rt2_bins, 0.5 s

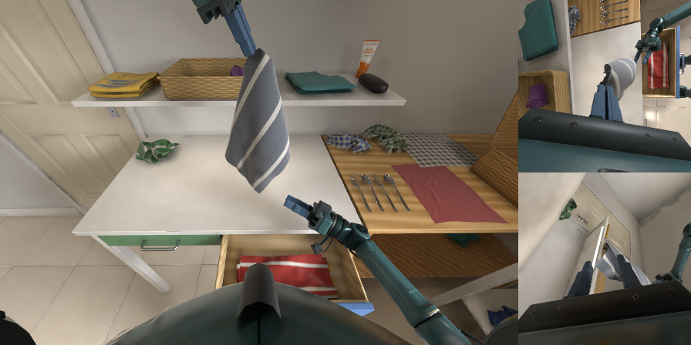R 459 -92 960, 42 87 24, -80 24 56, 42. L 533 21 1340, 27 -39 -88, -89 25 -39, 2. Base. Head 0 43. Camera 112 0 1403, 73 0 -68, 0 -100 0

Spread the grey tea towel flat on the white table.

0 128 128 128 128 128 128 157 128 128 128 128 128 128 255 128 128 128 128 128
